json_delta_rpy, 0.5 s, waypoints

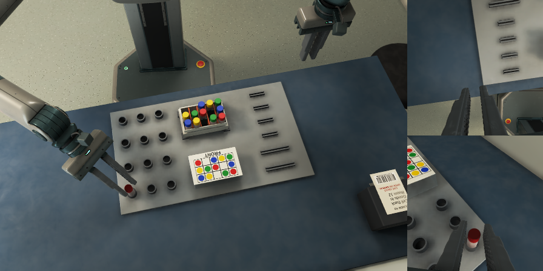R 770 -43 881, 42 57 -70, 80 -60 0, 28. L 461 479 1013, 0 0 -100, 14 -99 0, 17. Base. Camera 1053 152 1791, -42 2 -91, 6 100 0

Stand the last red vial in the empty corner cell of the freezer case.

{"right": {"position": {"x": -1.1, "y": -0.2, "z": 16.8}, "grip": 0.00}, "left": {"position": {"x": 0.1, "y": -0.3, "z": 0.0}}}
